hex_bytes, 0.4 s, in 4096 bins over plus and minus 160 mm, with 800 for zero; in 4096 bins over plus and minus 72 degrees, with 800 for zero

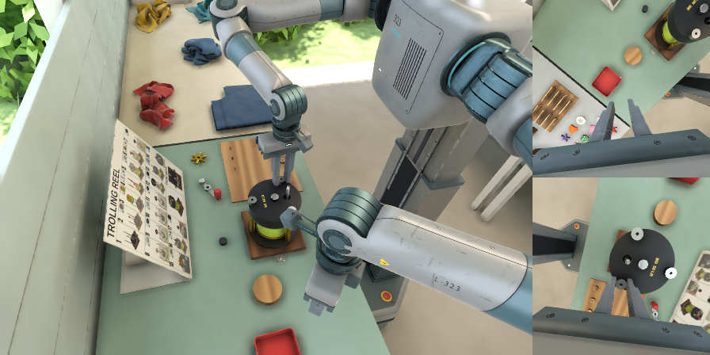R 66 698 625, 0 100 -1, -93 0 -37, 24. L 121 609 242, 0 100 0, 44 0 90, 31. Base. Camera 874, 2 74 67, 100 -3 0

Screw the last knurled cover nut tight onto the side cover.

7FC7FC7F67F27FFD64DCE800800800800800800C26800800800
